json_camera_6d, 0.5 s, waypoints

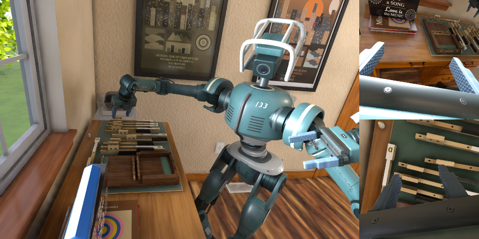R -299 -23 1094, -35 67 66, 80 -16 58, 63. L 337 88 600, -94 22 25, 13 -46 88, 110. Base. Camera 631, 11 -92 -39
{"right": {"position": [-0.299, -0.023, 1.094], "rotation": [-0.491, -0.726, 0.482, 0.800, -0.156, 0.580], "gripper": 0.063}, "left": {"position": [0.337, 0.088, 0.600], "rotation": [-0.310, -0.862, -0.401, 0.128, -0.455, 0.881], "gripper": 0.110}, "base": [0.000, 0.000, 0.000]}

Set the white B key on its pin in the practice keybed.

{"right": {"position": [-0.339, 0.093, 1.102], "rotation": [-0.121, -0.750, 0.650, 0.975, 0.033, 0.219], "gripper": 0.063}, "left": {"position": [0.337, 0.088, 0.600], "rotation": [-0.309, -0.862, -0.401, 0.129, -0.456, 0.881], "gripper": 0.110}, "base": [0.000, 0.000, 0.000]}
